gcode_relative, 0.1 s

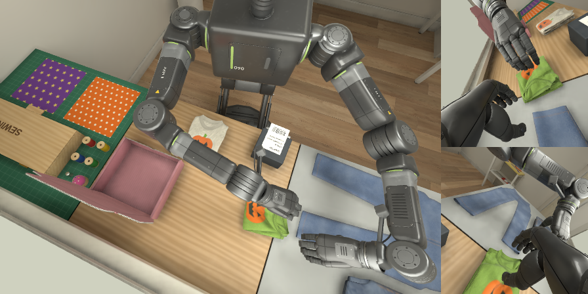R 507 161 121, 2 13 -99, 9 99 13, 54, tips 15 12 124, 21 81 125, 4 81 125, -13 82 122, -27 84 109. L 603 280 110, 0 -6 -100, -8 99 -6, 47, tips 15 -16 125, 21 -77 126, 4 -78 125, -13 -78 122, -27 -80 110. Base. Camera 613 -1 779, -36 -8 -93, -19 98 -1

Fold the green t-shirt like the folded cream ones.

T1 G91 G1 X4.2 Y-18.4 Z1.7 A-0.4 B-0.1 C0.0 S57.1
T1 M100 (middle) 0.0 1.0 0.0
T1 M100 (little) 0.0 1.2 0.0
T2 G91 G1 X0.3 Y0.6 Z1.8 A-0.2 B0.2 C0.3 S47.1
